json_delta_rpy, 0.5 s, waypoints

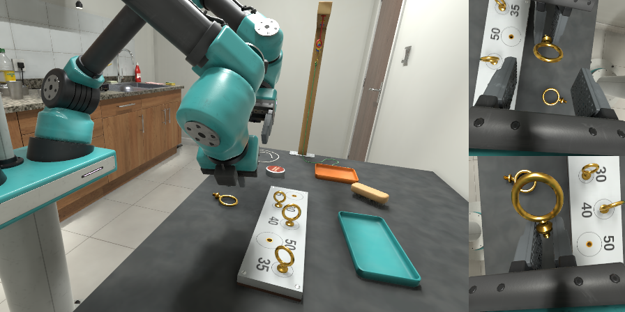R 658 -45 131, 1 67 -75, 99 8 8, 16. L 655 35 197, 0 -70 -71, -100 0 0, 67. Camera 773 -498 331, -24 91 -33, 96 28 6

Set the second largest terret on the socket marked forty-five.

{"right": {"position": {"x": 0.4, "y": 5.4, "z": 4.6}, "rotation": {"roll": 3.5, "pitch": 5.3, "yaw": -4.6}, "grip": 0.00}, "left": {"position": {"x": 2.0, "y": -22.9, "z": -19.6}, "rotation": {"roll": -0.4, "pitch": -0.3, "yaw": 0.2}}}
